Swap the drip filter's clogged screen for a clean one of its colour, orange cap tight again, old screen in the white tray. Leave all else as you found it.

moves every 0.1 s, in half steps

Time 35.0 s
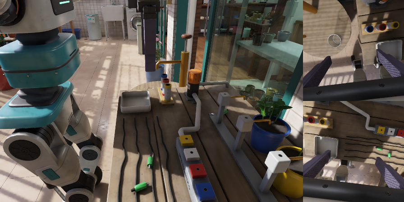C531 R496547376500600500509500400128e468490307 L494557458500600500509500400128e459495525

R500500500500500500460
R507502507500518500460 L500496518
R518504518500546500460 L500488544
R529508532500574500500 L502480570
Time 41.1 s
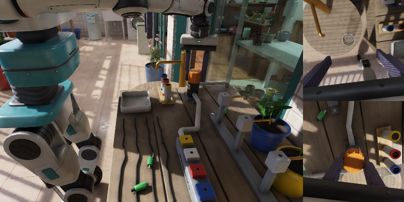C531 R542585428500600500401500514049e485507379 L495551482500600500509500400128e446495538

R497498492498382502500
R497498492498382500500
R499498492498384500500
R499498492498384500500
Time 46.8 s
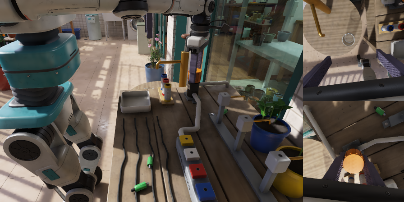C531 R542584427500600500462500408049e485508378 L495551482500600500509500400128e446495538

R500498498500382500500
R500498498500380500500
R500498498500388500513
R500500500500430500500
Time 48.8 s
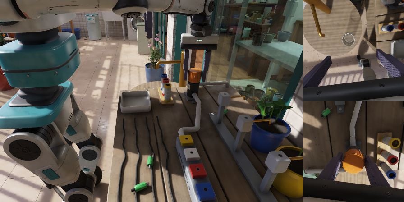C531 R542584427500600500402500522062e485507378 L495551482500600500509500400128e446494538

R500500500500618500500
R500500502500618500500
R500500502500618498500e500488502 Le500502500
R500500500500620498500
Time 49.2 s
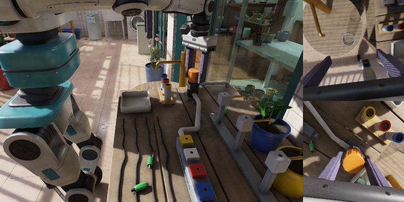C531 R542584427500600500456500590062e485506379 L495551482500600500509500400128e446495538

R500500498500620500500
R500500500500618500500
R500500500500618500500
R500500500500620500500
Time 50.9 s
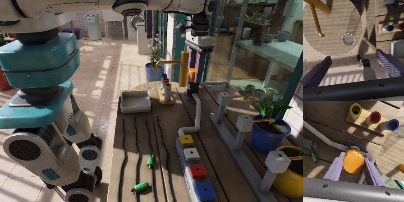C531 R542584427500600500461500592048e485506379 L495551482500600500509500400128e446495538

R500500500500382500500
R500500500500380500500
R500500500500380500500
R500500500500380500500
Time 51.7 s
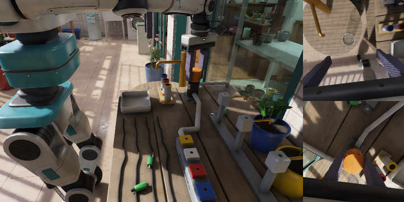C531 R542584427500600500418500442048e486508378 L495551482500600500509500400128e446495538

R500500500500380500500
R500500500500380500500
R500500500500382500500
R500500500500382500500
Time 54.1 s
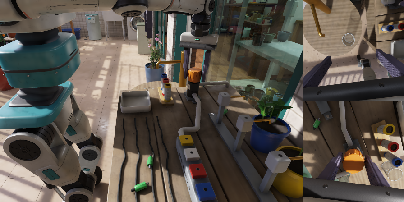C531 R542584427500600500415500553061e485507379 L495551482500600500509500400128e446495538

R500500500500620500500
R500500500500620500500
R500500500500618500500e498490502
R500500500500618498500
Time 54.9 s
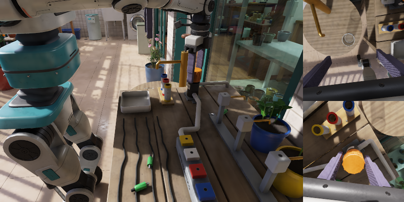C531 R542584427500600500568500573061e485505379 L495550482500600500509500400128e446495538

R500498500500524500500
R500500500500504500500
hold
hold
hold
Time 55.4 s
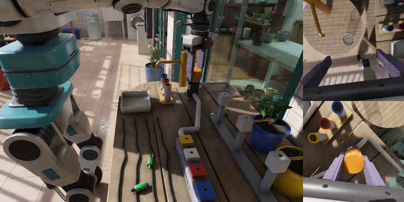C531 R542584427500600500576500565049e485505379 L495551482500600500509500400128e446495538

hold
R500500500500450500500
R500500500500400500500
R500500500500382500500
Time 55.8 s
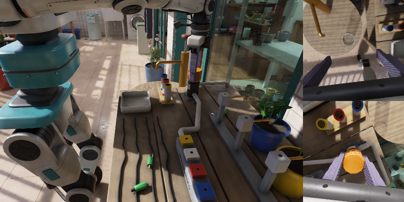C531 R542584427500600500538500593049e485505379 L495551482500600500509500400128e446495538

R500500500500382500500
R500500500500382500500
R500500500500380500500
R500500500500380500500
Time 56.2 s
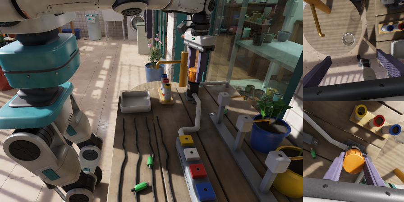C531 R542584427500600500451500587049e485506379 L495551482500600500509500400128e446495538

R500500500500380500500
R500500500500382500500
R500500500500382500500
R500500500500380500500
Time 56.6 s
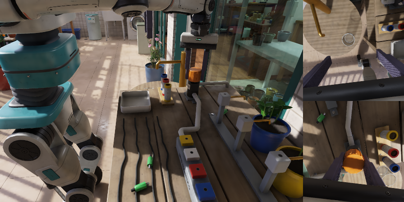C531 R542583427500600500401500517049e485507378 L495551482500600500509500400128e446495538

R500500500500380500500
R500500500500380500500
R500500500500380500500
R500498500500382500500
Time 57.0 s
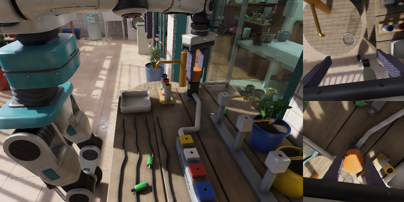C531 R542583427500600500426500433049e486507378 L495551482500600500509500400128e446495538

R500496500500382500500
R498494500500380500500
R498492500500380500500e500492504
R498492500500382500500
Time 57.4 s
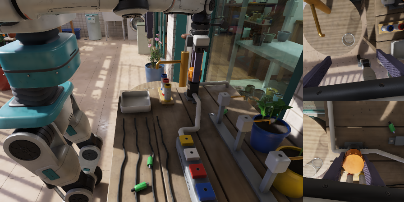C531 R542583427500600500505500400049e486507378 L495550482500600500509500400128e446495538

R498490500500390500500
R498490500500430500500
R500496500500474500500
R502500500
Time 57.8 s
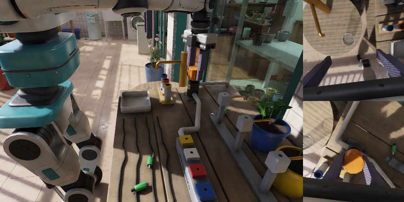C531 R542582427500600500546500411049e486507378 L495551482500600500509500400128e446494538

hold
hold
R500486500
R500472500 L504500496500500500460
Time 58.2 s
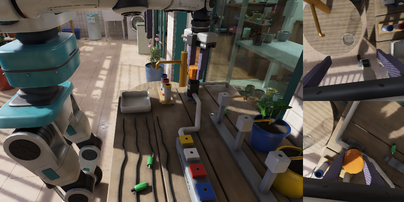C531 R542580427500600500546500411049e486506378 L495551482500600500509500400128e446494538

R500458500 L516504480500500500460
R497450494 L535510461500500498460
R489448469 L551514443
R478454440 L560516430502500496460
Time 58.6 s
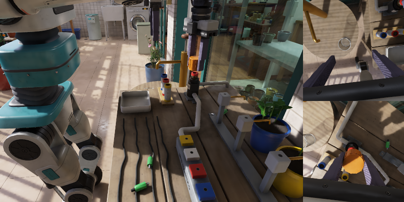C531 R540570423500600500546500411049e487500373 L503553472501600500509500400093e454494531

R470470416 L563518422501500494460
R463486401 L565518424499500494460
R460496395e489478378 L566520426500500496479
R460500395 L566520426500500496500
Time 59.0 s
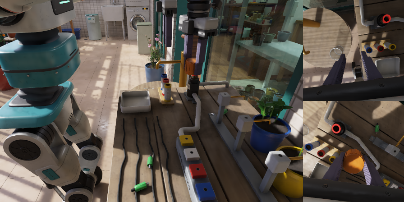C531 R533566402501600500546500411049e487494346 L518557455503600501509501400044e466495515

R460502395 L564520426499500494500
R460502395 L564522426499500494500
R460502395 L564526426
R460500395 L564528428499500494500
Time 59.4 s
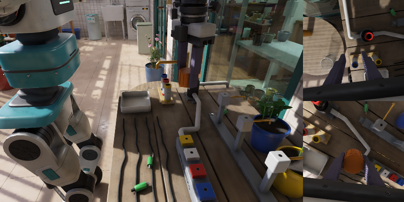C531 R524567379501600501546500411049e479493323 L531562439505600501509500400044e475498495

R460500395e448498414 L562534430
R463500401 L557540437499500494500
R471500422 L542540454
R479502444 L526534476
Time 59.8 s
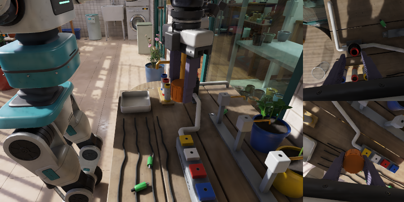C531 R517567360500600501546501411049e468493305 L541570427508600501509500400044e477503475

R489500471 L511522491
hold
hold
hold
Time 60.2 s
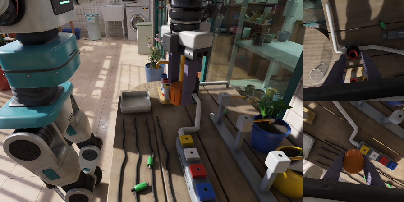C531 R516567358500600500546500411049e465494303 L542572427508600501509500400044e477505473

L502518502
L500536502
L500544502
L500536504
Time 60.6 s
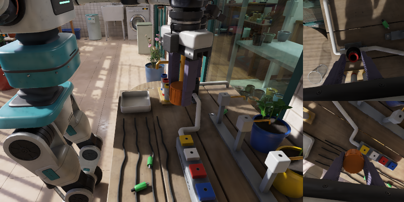C531 R516567358500600500546500411049e465494303 L542580427508600501509500400044e478508473

L498520502
L500506500
hold
L500500500500502500478
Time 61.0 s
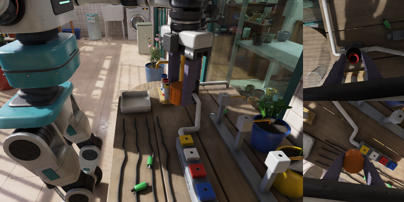C531 R516567358500600500546500411049e465494303 L542581427508600501509500400044e478509473

hold
hold
hold
hold
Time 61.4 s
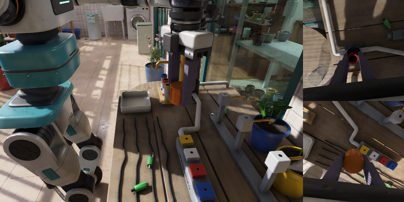C531 R516567358500600500546500411049e465494303 L542581427508600500509500400026e478509473

hold
hold
L500500498500500500494
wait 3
L500480502
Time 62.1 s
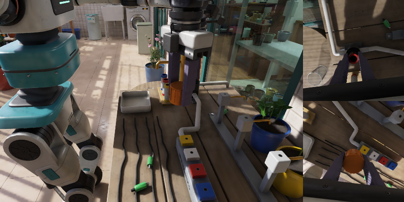C531 R516567358500600500546500411049e465494303 L542581427508600500509500400026e478509473

L500458502
L500436500
L494426497
L467432491
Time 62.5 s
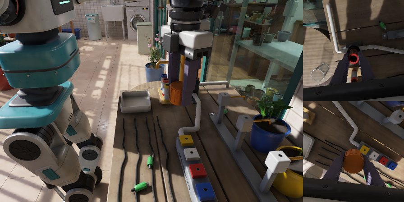C531 R516567358500600500546500411049e465494303 L542569427509600500509500400026e477503474

L436448484
R498498500 L414472478
L401492475
L397504473e495486535
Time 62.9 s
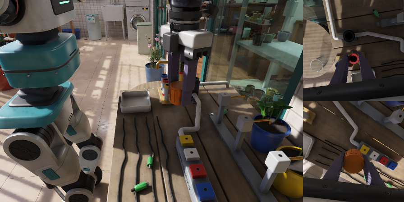C531 R516567358500600500546500411049e465494303 L525562423510600501509500400026e477498484

L397506473
L397506473
L397508473500498502500
L399518473
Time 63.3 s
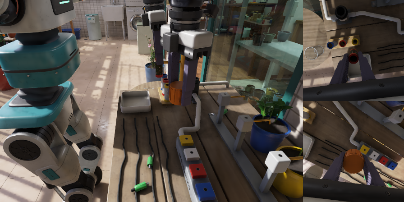C531 R516567358500600500546500411049e465494303 L503563417510600501509500400026e476495489

L405530474
L422552479
L442570485
L469568491
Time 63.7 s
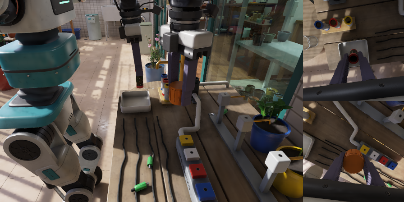C531 R516567358500600500546500411049e465494303 L486573412509600501509500400026e476499486

L490552497
L498528500
hold
L500500500
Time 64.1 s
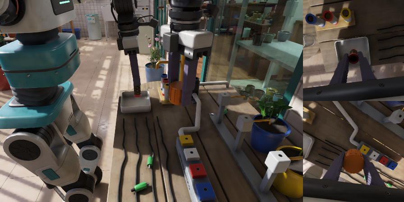C531 R516567358500600500546500411049e465494303 L484580412509600501509500400026e477503486

hold
L500502500
L500520500
L500536500
L500538500
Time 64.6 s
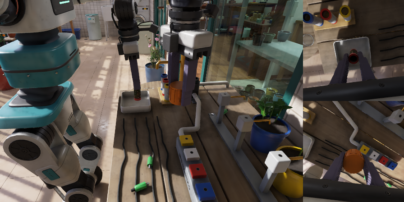C531 R516567358500600500546500411049e465494303 L484585412509600501509500400026e477505486

L502532500
L500526500
L500518500500500500513
hold
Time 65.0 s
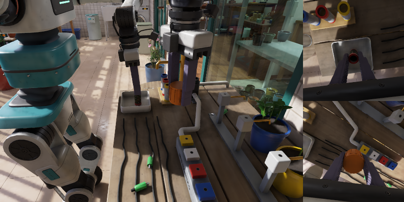C531 R516567358500600500546500411049e465494303 L485590412509600501509500400026e477508485

L500502500
hold
hold
hold
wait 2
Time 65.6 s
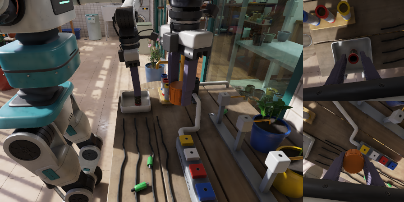C531 R516567358500600500546500411049e465494303 L484590412509600501509500400039e477508485

L500488500
L500476500
L500464500
L504458502
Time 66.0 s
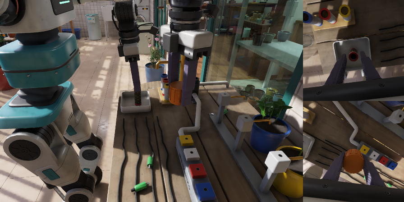C531 R516567358500600500546500411049e465494303 L485584412509600501509500400039e477506486

L523460512
L547466526
L568480538
L580496545
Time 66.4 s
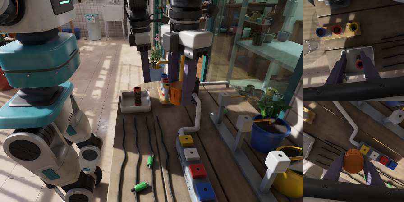C531 R516567358500600500546500411049e465494303 L496579418508600501509500400039e476503490

L585504547
L580506545
L566504536
L545504526
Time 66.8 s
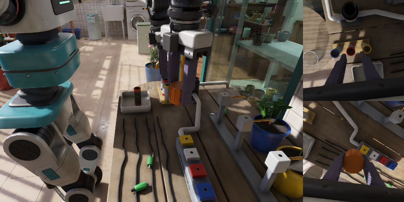C531 R516567358500600500546500411049e465494303 L512580427508600501509500400039e475504494

L523502512
L508500503
hold
hold
L498518500
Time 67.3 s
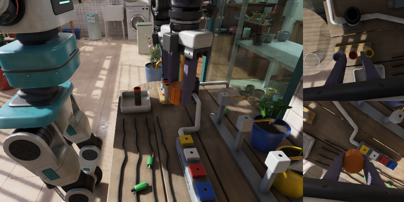C531 R516567358500600500546500411049e465494303 L513580428508600501509500400039e475504495

L498538502
L498544502
L498536502
L498520500
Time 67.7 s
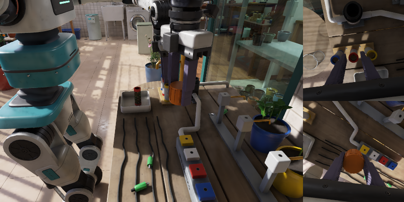C531 R516567358500600500546500411049e465494303 L513588428508600501509500400039e476509495

hold
hold
L500500500500500500483
hold
hold
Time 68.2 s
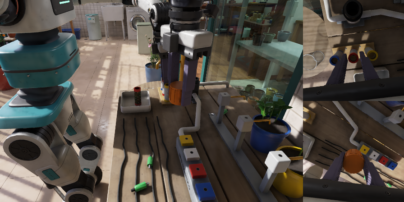C531 R516567358500600500546500411049e465494303 L513589428508600501509500400027e476509495

hold
hold
L500500500500500500494
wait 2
L500482500
L500462500
